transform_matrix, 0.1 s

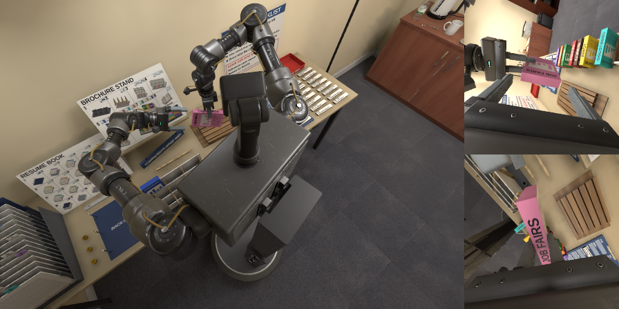R 438 -212 375, -7 8 -99, 79 -61 -10, 24. L 508 -106 377, -53 -79 -31, 10 31 -95, 110. Base. Camera -107 215 1184, 34 -35 -87, -76 -65 -3
right matrix: 0.614 0.786 -0.071 0.438 0.789 -0.610 0.076 -0.212 0.016 -0.103 -0.995 0.375; gripper: 0.024
left matrix: -0.843 0.102 -0.528 0.508 0.531 0.307 -0.790 -0.106 0.081 -0.946 -0.313 0.377; gripper: 0.110
base: 0.000 0.000 0.000

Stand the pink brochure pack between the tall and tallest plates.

right matrix: 0.605 0.794 -0.064 0.440 0.796 -0.600 0.083 -0.209 0.028 -0.101 -0.995 0.379; gripper: 0.000
left matrix: -0.845 0.092 -0.527 0.508 0.530 0.285 -0.799 -0.110 0.077 -0.954 -0.290 0.379
